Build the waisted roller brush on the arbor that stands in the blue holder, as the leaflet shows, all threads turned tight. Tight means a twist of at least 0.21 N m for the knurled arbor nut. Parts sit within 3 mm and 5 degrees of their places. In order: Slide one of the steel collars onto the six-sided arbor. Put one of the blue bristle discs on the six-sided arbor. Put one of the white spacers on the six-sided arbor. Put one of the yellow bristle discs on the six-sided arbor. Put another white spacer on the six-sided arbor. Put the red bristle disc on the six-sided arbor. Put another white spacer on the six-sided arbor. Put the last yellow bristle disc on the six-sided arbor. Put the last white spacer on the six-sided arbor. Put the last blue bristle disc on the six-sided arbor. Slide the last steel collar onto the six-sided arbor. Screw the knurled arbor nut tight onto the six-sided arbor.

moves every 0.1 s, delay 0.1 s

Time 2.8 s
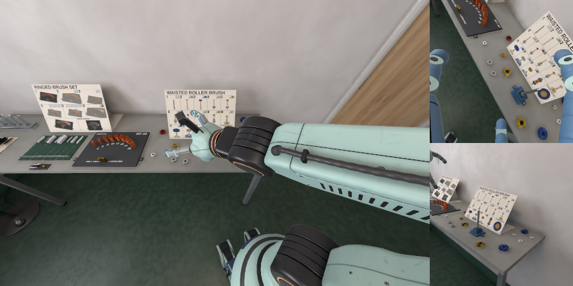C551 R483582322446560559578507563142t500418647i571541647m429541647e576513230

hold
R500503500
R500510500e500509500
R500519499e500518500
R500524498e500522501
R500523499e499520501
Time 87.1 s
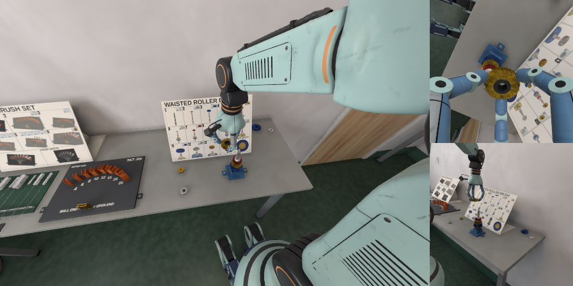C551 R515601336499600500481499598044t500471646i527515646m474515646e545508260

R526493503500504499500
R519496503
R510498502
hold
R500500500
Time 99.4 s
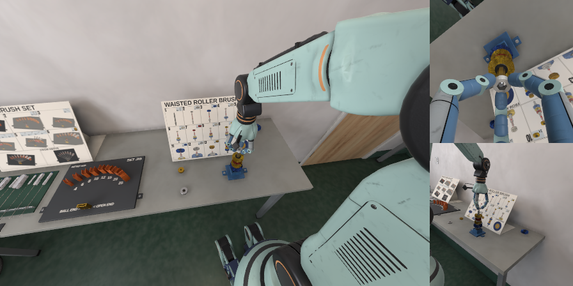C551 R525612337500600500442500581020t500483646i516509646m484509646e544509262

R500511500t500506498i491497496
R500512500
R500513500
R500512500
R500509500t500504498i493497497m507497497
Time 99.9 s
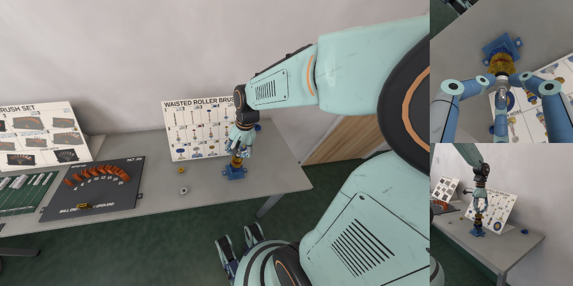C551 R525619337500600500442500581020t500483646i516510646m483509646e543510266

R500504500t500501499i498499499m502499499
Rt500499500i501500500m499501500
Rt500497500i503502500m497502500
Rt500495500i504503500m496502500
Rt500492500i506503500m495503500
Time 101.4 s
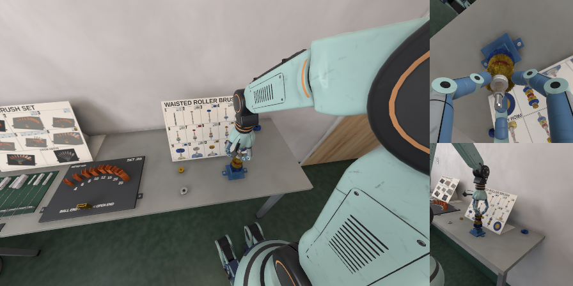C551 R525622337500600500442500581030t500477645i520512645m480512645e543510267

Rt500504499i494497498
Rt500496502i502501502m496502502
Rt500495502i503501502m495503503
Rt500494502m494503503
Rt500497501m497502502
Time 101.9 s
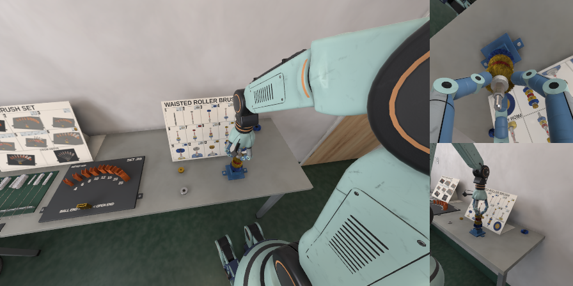C551 R525622337500600500442500581031t500476646i521512646m480511646e543510267

Rt500499500m499501501
Rt500501500
Rm499500500
hold
Rt500498500i502502500m496502500
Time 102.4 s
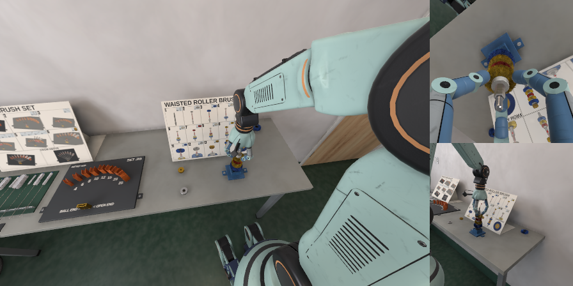C551 R525621337500600500442500581035t500474647i522512647m478513647e543510267

R500493500t500486500i513508500m484509500
R500482500t500481500i516509500m478513499
R500470500m485509499
R501463500t500493499m495503499
R505457503501500500500
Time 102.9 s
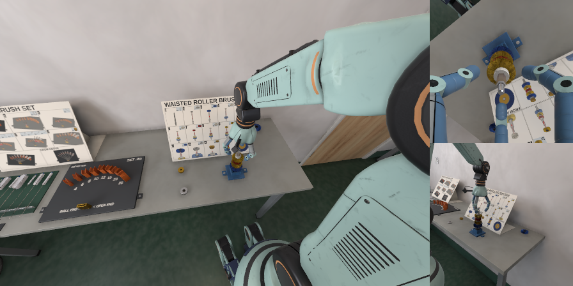C551 R525614337500600500442500581070t500457647i536520647m461523646e544509263

R511453507502500501500
R522460514504500501500
R532473520506500501500
R540486525509500500500
R543499527511500499500
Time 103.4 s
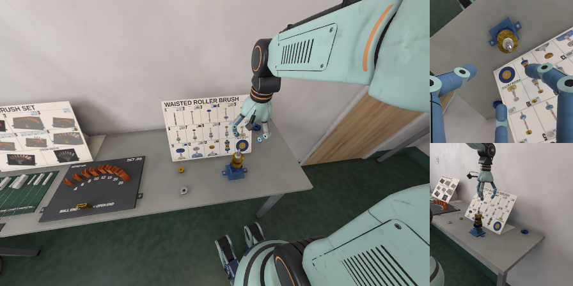C551 R534593342498600507442494581073t500456646i538522647m461523646e545508255

R543508526511500499500
R544513526511500498500
R544515527511500497500
R543516527511500496500
R541516528509500496500
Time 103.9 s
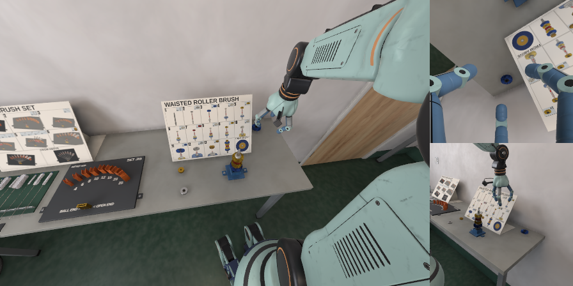C551 R558596357500597526441479578073t500456646i538522647m461523646e544508259

R541517530506501496500
R539518532503501496500
R537519533501500496500
R533520536499500497500
R528522540496500499500
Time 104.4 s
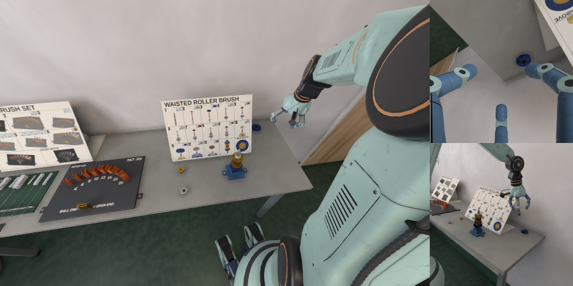C551 R580605373506594534440477576073t500456646i538522647m461523646e550512276

R516524544493500500500
R504526546492500501500
R488525543491500502500
R475523538491500503500
R468524534491500503500
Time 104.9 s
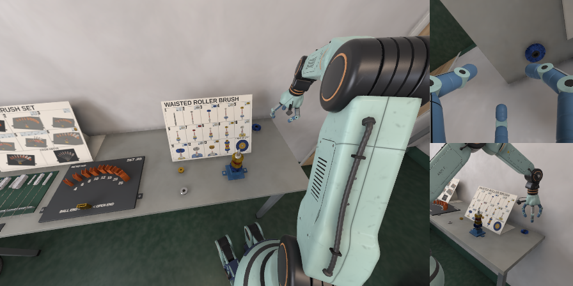C551 R586617395505598520440487579073t500456646i538522647m461523646e559529304

R467528532490500502500
R471534527491499502500
R476539522493499502500
R483540515496500501500
R491537509498500500500
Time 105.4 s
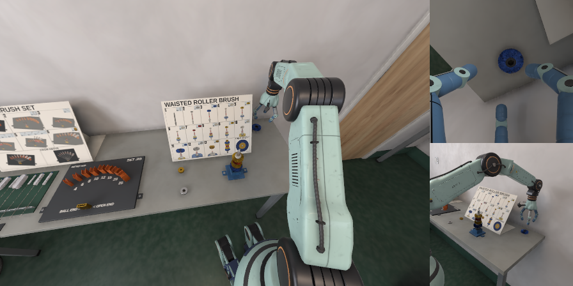C551 R571634411500600503439498580073t500456646i538522647m461523646e557553325

R496530504499500500500
R499523501
R500513500
R500505500
hold
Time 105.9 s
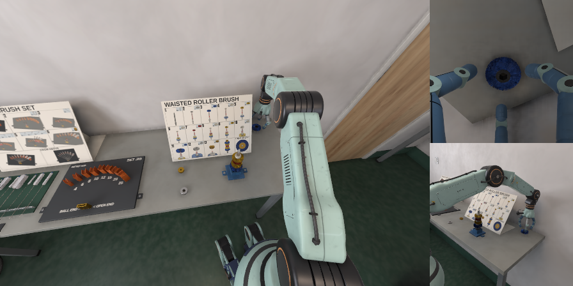C551 R568649413500600500440500580073t500456646i538522647m461523646e557563331

hold
R500506500
R499512500
R498514500
R499512500
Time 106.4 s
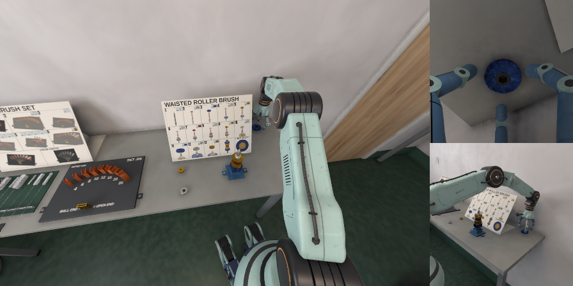C551 R568651414500600500440500580073t500456646i538522647m461523646e557564331

R500507499
hold
hold
Rt500506500i494497499m505497500
Rt500512500i489494499m510494500
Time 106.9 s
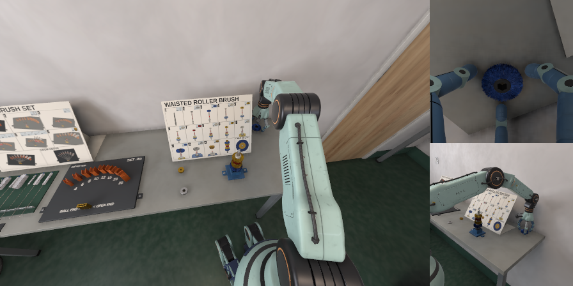C551 R568655413500600500440500580073t500456646i538522647m461523646e557565331

Rt500512500m510494500
Rt500501500i498499500m501499500
Rt500503499i494497499m505497499
Rt500508498i489494497m511494497
Rt500511497i486492495m514492496
hold
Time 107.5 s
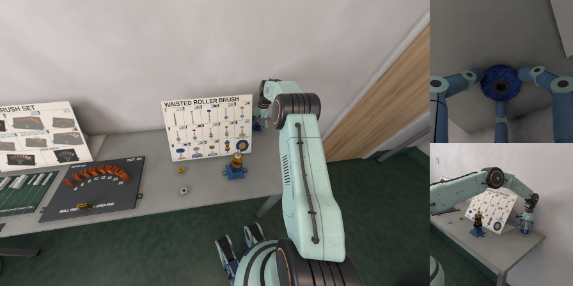C551 R568654413500600500440500580053t500466646i529517646m469518646e557565331

hold
R505496492
R510491484
R513485475502502500500
R514482469504503500500
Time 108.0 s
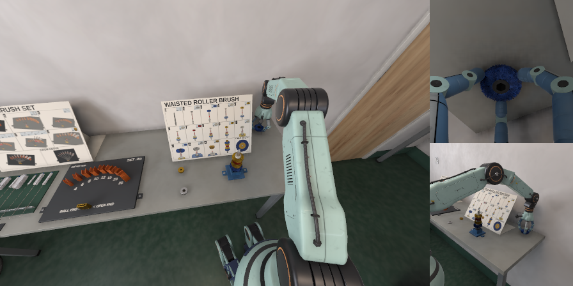C551 R570652409500600501440499580053t500466646i529516646m469518646e557560329

R514477462508505499500
R512475459512506499500
R507474458514507499500
R503475461515507499500
R497475463516507500500
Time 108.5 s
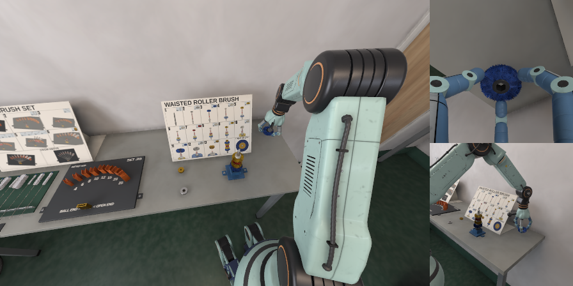C551 R576639389503598522449483584053t500466646i529516646m469518646e556532308

R493474464515508500500
R488471465514508501500
R483470465512508504500
R478469467507508506500
R473468469503508507500
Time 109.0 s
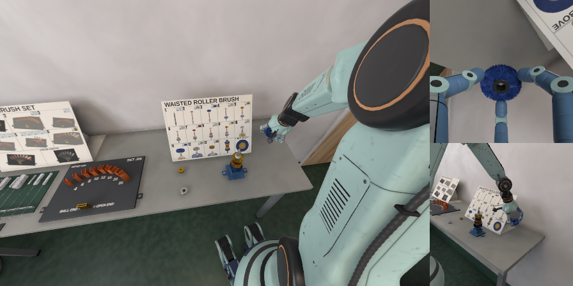C551 R570623370506588547463459583053t500466646i529516646m469518646e549514279

R469468472496508507500
R468468475490508507500
R469471478486507507500
R470473480484506505500
R470475480482505503500i488494496
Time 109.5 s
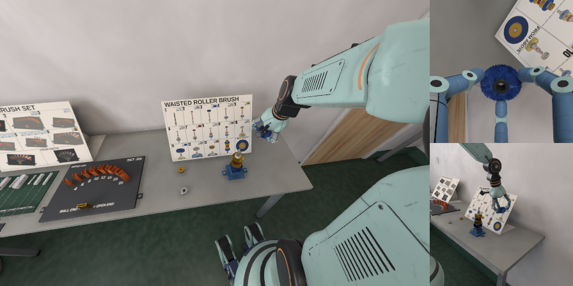C551 R553607355500594535480465592053t500466646i529516646m469518646e544508258

R470476480481505502500
R468477479482504501500
R466480478484502500500
R467486478487501499500
R471494480491500499500
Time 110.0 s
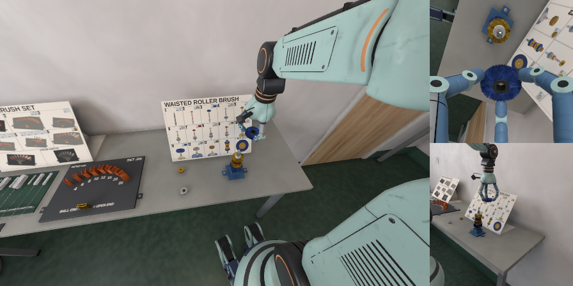C551 R535595343500600506488494599053t500466646i529517646m469518646e545508256

R477502485
R484507489498500500500
R492505495
hold
R500500500
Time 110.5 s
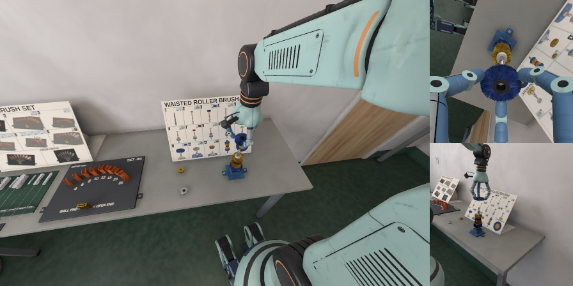C551 R526596336500600501488499599053t500466646i529517646m469518646e546508256

hold
hold
hold
R499508500
R499515500
R498520500
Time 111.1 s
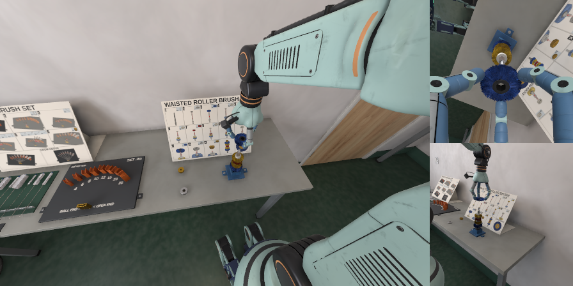C551 R526597336500600500488500599053t500466646i529517646m469518646e546508256

R498521500
R499518501
R500515500
R500513500
R500513500
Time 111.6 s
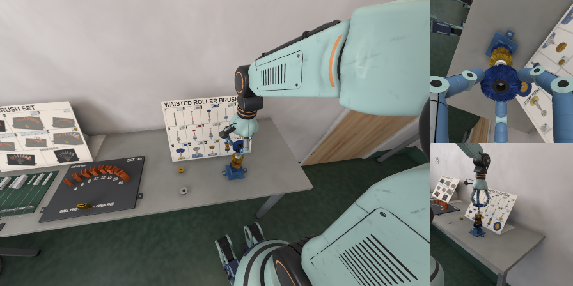C551 R525607336500600500488500599053t500466646i529517646m469518646e545508260

R500512500
R500512500
R500512500
R500512500
R500511500
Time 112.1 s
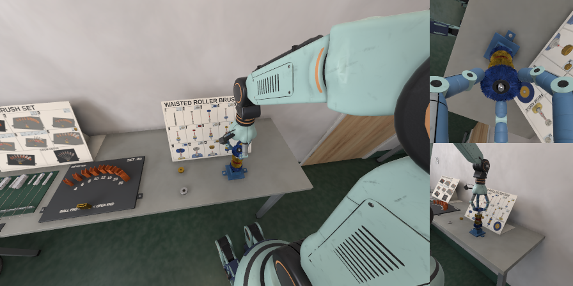C551 R525614336500600500488500599053t500466646i529517646m469518646e544509263

R500509500t500507498i491496498m511495497
R500505500t500502499i497499499m504498499
Rt500499500i501500500m499500500
Rt500497500i502501500m497501500
Rt500495500i504502500m496502500
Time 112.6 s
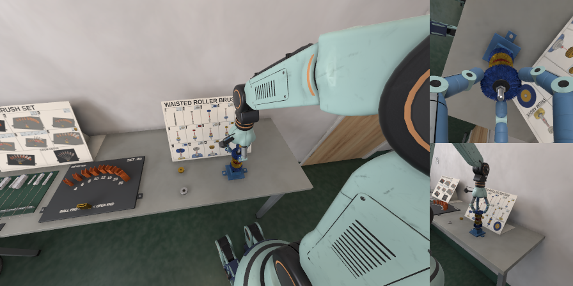C551 R525618337500600500488500599055t500465646i530517646m468518646e544510265

Rt500494500i506504500m495503500
Ri505503500m498502500
Ri503502500
hold
hold
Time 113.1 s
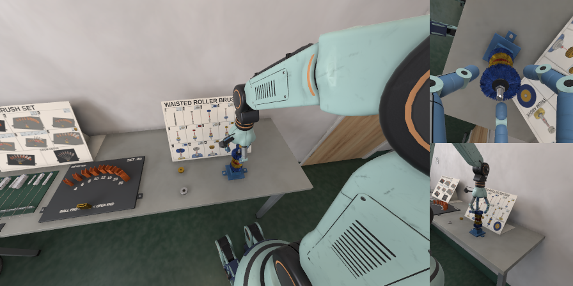C551 R525618337500600500488500599067t500458646i536520646m464521646e544510265

R500490500
R500479500
R497469499
R492465497501499500500t500505500i495497500m505497500
R479468491503499501500t500501500i498499500m502499500
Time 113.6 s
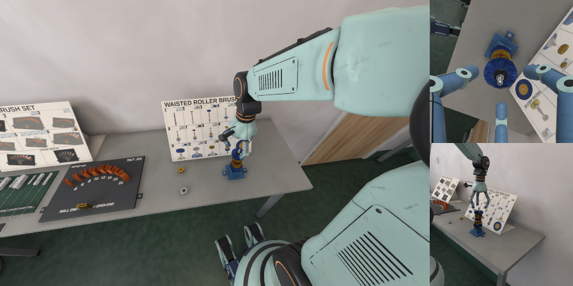C551 R524608336500600501487499599067t500458646i536521646m464521646e545509261

R465476485506500503500t500505499i493496499m507496499
R457487481508501505500t500504500i496498500m504498500
R454498479509500507500m504498500
R454508480509500508500t500503501i497498501m503498501
R454515481508500509500t500504501
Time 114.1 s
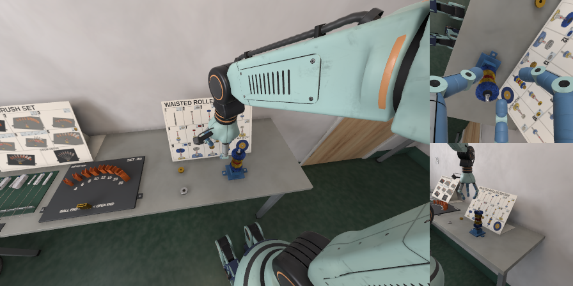C551 R503600328493599515488485598053t500465646i530517646m471517646e551507251

R457522482504499507500t500502500i497498500m502498500
R459528483501499505500t500507498i491495497m509495497
R461533484497500502500t500501500i499500500m501500500
R464536486494500500500
R467539488492500497500
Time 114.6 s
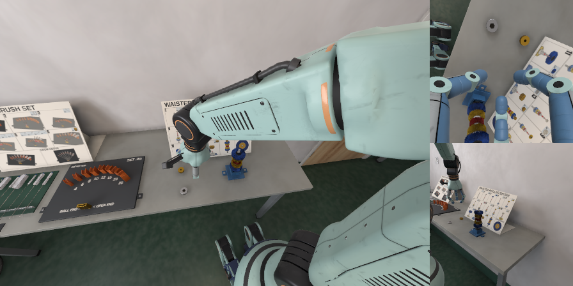C551 R480613319486597518489481598041t500470646i524514646m476514646e548508258

R470542489491500494500
R474546491491500492500m499500500
R481546493492500493500i501500500
R488543495495500495500
R494537497497500497500
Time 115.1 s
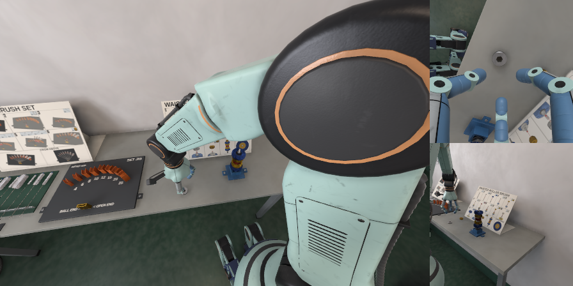C551 R467637314498600502488497599046t500469647i527516647m473516647e525516276

R497529499498499499500
R499521500
R500511500500500500500
hold
hold
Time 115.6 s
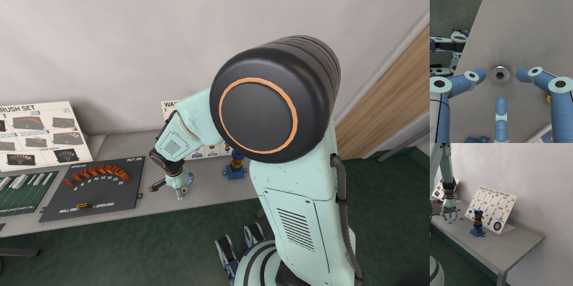C551 R466649313500600500488500599047t500469647i527515647m473516647e515522282

R501505499
R502510499
R501512499
R500513499
R500511500
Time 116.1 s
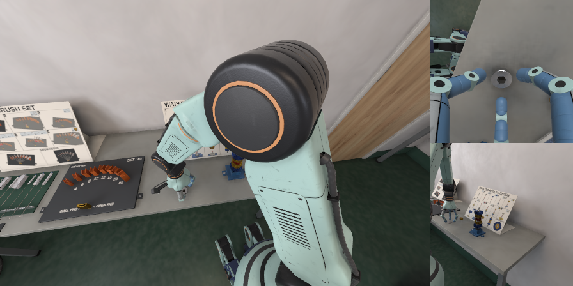C551 R466653313500600500487500599047t500469647i527516647m473516647e514523284

R500508500
R500504500
hold
Rt500506500i496498500m505497500
Rt500512500i490495500m510494500
Rt500512500m510494500
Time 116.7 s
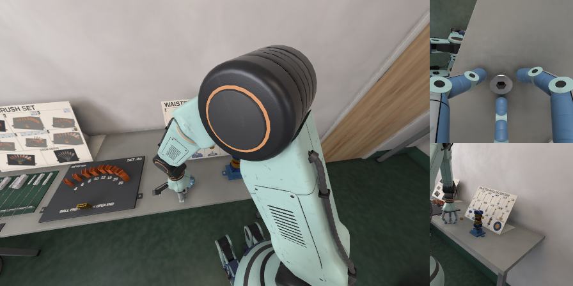C551 R466656313500600500488500599045t500469647i527515646m474515646e512525285

Rt500505500i492495500m504498500
R500502500i500499500
Rt500504498i496497498m505497498
Rt500508497i492496496m510495496
Rm509495496
